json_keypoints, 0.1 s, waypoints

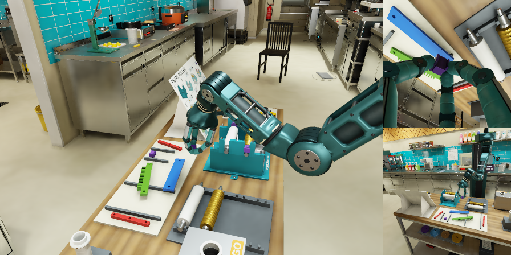R 461 -364 151, 24 -4 -97, 9 100 -2, 10, tips 0 -28 152, 6 3 153, -5 3 153. Base. Camera 556 345 603, -11 -88 -47, -99 14 -3
{"arm": {"points": [431.3, -359.5, 267.4, 459.3, -379.1, 151.4, 461.9, -348.9, 150.9], "thumb": [0.0, -27.7, 151.8], "index": [5.9, 3.4, 153.1], "middle": [-5.2, 3.0, 152.7]}, "base": [0.0, 0.0, 0.000]}

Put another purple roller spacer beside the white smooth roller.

{"arm": {"points": [361.5, -387.9, 295.0, 384.6, -415.0, 179.0, 394.0, -380.7, 178.3], "thumb": [0.0, -14.1, 146.8], "index": [-15.0, -8.5, 138.1], "middle": [15.7, -8.9, 137.8]}, "base": [-0.2, 0.0, 0.000]}
